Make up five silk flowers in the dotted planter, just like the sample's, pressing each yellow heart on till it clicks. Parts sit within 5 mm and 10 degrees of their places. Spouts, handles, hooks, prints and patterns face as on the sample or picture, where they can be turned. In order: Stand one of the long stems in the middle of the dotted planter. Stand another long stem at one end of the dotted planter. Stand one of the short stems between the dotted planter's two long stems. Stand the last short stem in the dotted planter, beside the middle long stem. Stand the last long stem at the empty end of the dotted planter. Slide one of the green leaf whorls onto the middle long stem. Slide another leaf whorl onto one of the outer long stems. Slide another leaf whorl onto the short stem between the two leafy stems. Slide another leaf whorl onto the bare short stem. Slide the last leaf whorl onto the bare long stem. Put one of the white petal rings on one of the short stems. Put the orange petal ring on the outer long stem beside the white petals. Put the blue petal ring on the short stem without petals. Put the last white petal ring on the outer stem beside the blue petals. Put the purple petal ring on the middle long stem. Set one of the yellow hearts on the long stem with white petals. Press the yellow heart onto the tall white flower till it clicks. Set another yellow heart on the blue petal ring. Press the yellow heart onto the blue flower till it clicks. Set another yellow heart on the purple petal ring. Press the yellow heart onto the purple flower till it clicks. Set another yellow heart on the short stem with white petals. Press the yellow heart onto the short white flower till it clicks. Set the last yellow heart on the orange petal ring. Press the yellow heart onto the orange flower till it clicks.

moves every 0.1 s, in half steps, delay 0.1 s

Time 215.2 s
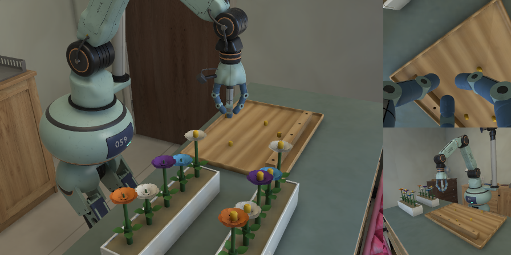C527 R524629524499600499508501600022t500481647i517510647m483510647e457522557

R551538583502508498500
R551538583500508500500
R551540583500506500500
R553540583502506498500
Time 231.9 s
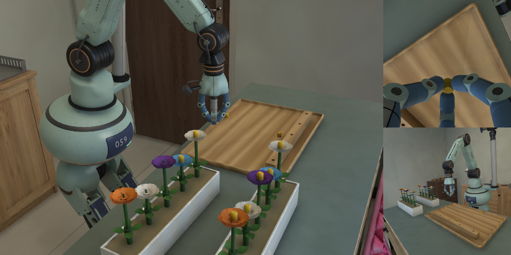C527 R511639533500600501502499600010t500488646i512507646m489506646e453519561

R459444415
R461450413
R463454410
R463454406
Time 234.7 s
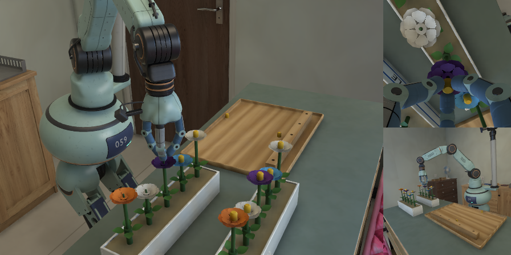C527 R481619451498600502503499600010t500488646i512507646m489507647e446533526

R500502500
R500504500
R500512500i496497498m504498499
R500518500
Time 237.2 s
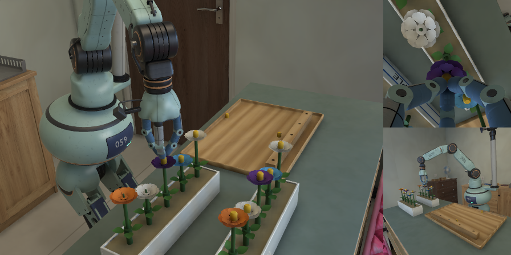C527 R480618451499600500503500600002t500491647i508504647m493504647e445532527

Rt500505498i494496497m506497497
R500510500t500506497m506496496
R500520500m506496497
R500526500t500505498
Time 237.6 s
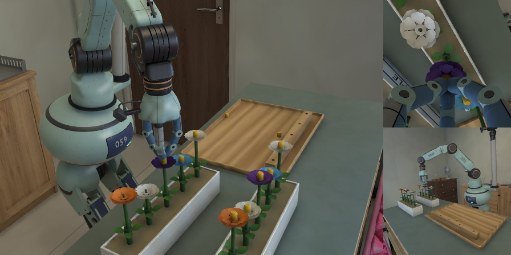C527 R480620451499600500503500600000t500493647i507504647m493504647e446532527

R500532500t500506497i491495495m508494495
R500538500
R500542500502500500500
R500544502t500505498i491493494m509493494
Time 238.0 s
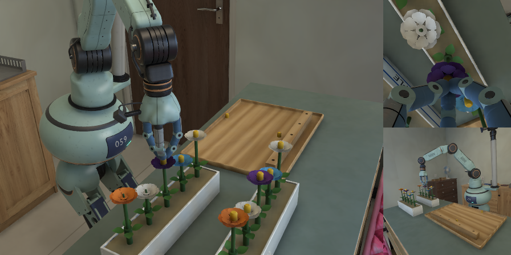C527 R480620451500600498503502600000t500495645i507506647m493506647e446532527

R500540502i491493495m509493495
R500518502
R500490500
R500464498
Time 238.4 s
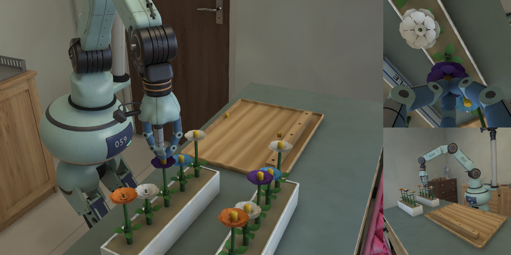C527 R480620451500600499503501600000t500495646i506505647m493505647e445532527

R500446500
R500460502t500507497i490494494m510494494
Rt500508496i489493493m511493493
Rt500509496i488493493m512493493
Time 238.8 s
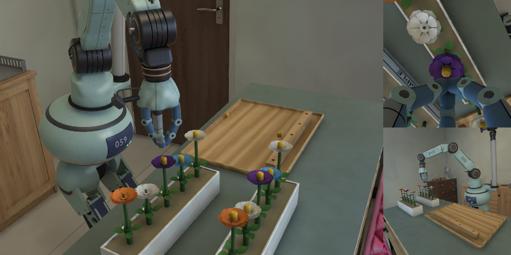C527 R480612451500600499503501600000t500494647i506504647m494504647e445530529

Rt500509495i488492492m512492492
R502498504
R510484514t500504497i493495495m507495495
R522472530500498500500t500494499i503501498m497501498
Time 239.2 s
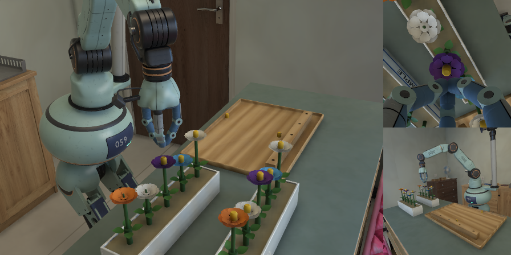C527 R480612452499600499503501600000t500494646i506504647m494504647e445530529

R543480553t500487500i510506500m490506500
R561498573500498500500i510506500m490506500
R567512581502498500500
R567520581502496500500
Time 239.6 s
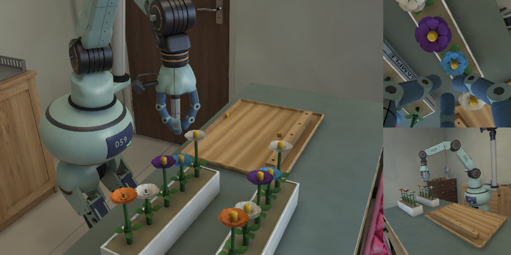C527 R491609464499600499501501600018t500482646i514508646m486508646e446526536

R565526581
R565530581500496498500
R565532579500496498500
R565534579502496500500
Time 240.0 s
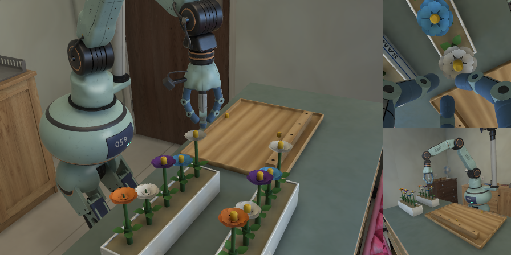C527 R505615482500600499498501600023t500481646i517510647m484510646e450524544

R563536579502496500500
R563538579
R563536577502496498500
R563538577
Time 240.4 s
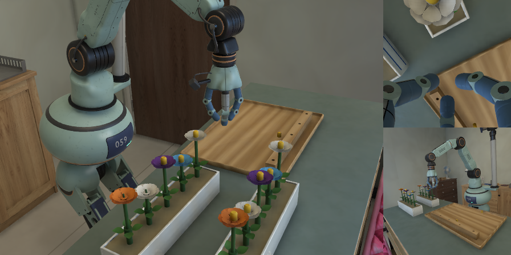C527 R519623500499600500496500600023t500481646i517510647m483510646e456525549

R563540577500496500500
R563540577500496500500
R565540577500496498500
R561542575502496498500
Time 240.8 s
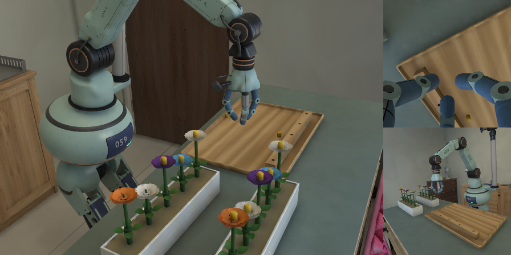C527 R533631517499600499493501600023t500481646i517510647m483510646e464528553

R561542575
R561542575500496500500
R561544575500496500500
R563546577502496498500
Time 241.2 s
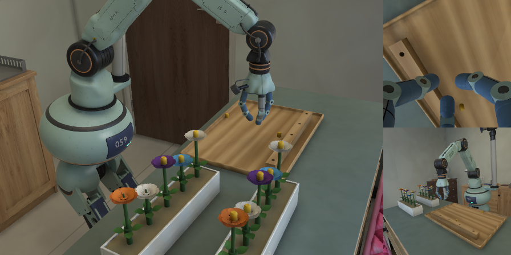C527 R546641534499600499490500599023t500481646i517510647m483510646e474534557

R561546575502496498500
R559546573
R559548571500496498500
R555548567
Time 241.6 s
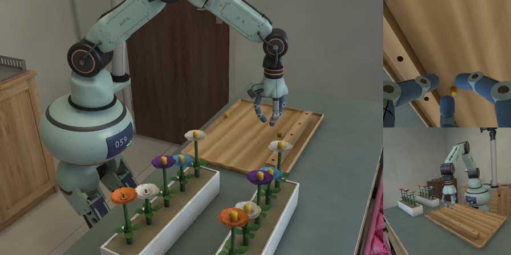C527 R560651551499600500487500599023t500481646i517510647m483510646e484544563

R543544555
R531538540
R516522520
hold
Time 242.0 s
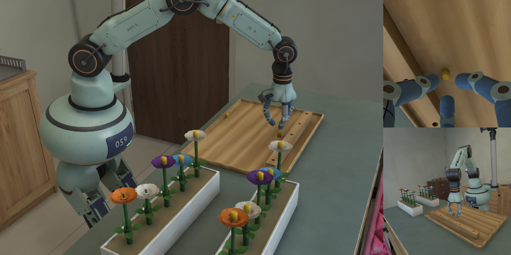C527 R568660561500600500486500599023t500481646i517510647m483510646e493554568

hold
hold
R502506496
R502512494
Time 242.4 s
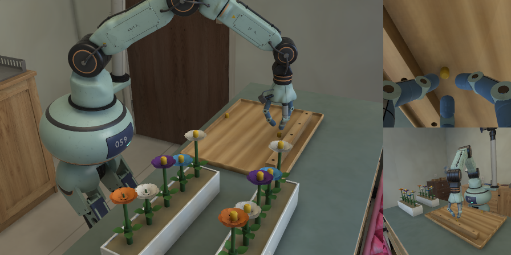C527 R568660561500600500486500599023t500481646i517510647m483510646e493555569

R500524494
R500532498
R500532500
R500522500
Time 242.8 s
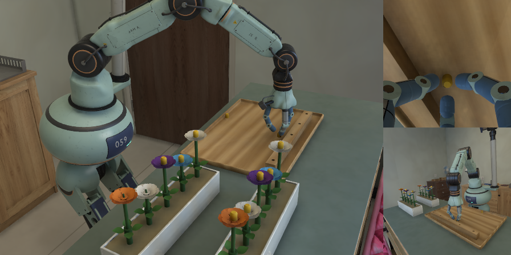C527 R569666560500600500486500599023t500481646i517510647m483510646e494557568

R500512500
hold
hold
Rt500505500i496497500m503498500
hold
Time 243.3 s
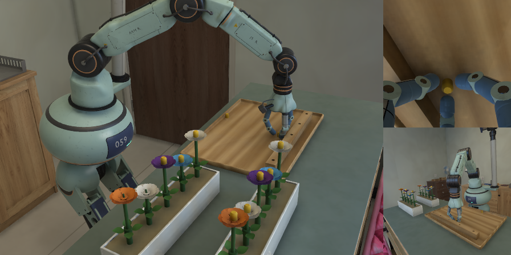C527 R569668560500600500486500599023t500481646i517510647m483510646e495559568

Rt500505500i496497500m504498500
Rt500505500i495498500m504498500
Rt500505500i495498500m504498500
Rt500503500i498499500m501499500
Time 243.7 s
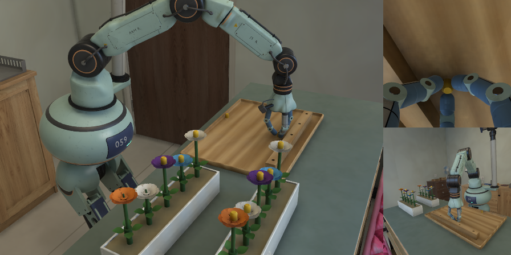C527 R569668560500600500486500599013t500487647i513507647m487508646e495559568

Rt500502498i496497497m504497497
Rt500503498i495496497m505497497
R498498498i495497497
R494478492
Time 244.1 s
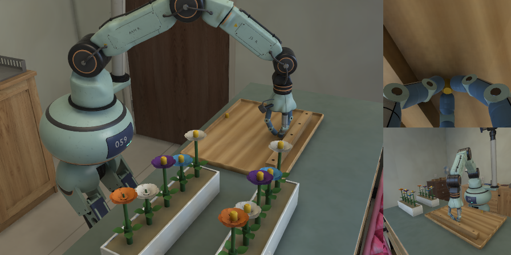C527 R569668560500600500486500599010t500488647i511506647m488507646e495559568

R486456482t500503498
R467444460
R451442439
R443442427500502502500
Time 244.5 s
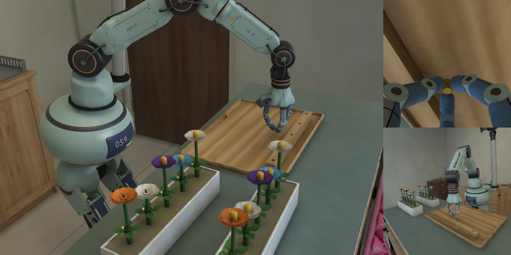C527 R565660556500600500486500599010t500488646i511506647m488507646e491552566

R441444423500504502500
R441448423
R441448423500502502500
R439450423500504502500
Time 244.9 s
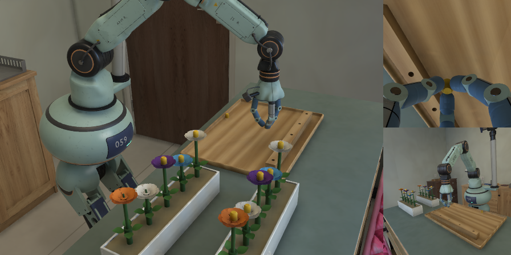C527 R552648540500600500488500599010t500488646i511506647m488507646e480540559

R439452425
R439452423498504500500
R439454421
R439456421500504502500
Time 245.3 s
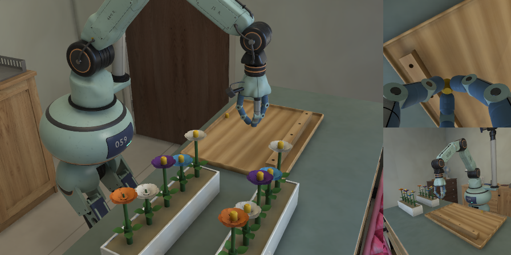C527 R539637523500600500491500600010t500488646i511506647m488507646e470532554

R439456421500504502500
R439458421
R437458419500502500500
R439460419500504500500
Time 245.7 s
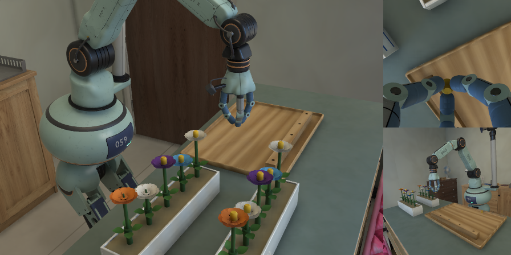C527 R526627505500600500493500600010t500488646i511506647m488507646e461527549

R437460419498504502500
R437464421498504502500
R437466419
R435468417500504502500
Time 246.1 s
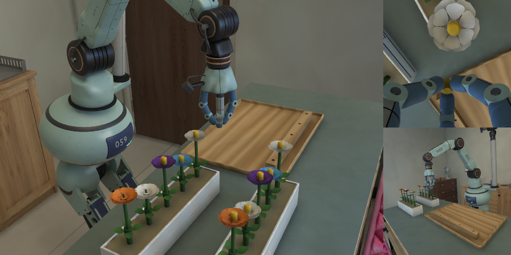C527 R512619487500600500496500600010t500488646i511506647m488507646e454525545

R435470417
R437474417500502500500
R435476417498504500500
R433482415
